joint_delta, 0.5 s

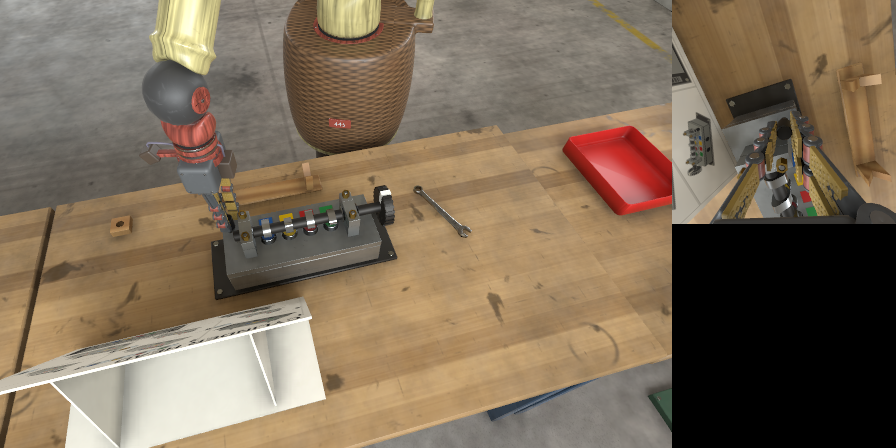R joints 15 25 32 81 0 41 -113, 626 -165 116, 1 -1 -100, -99 -13 -1, 18. Torso joints 255. Base. Camera 1027 107 705, -57 -8 -82, -14 99 -1

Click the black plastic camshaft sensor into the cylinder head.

R500504503499500494500482 B500500500
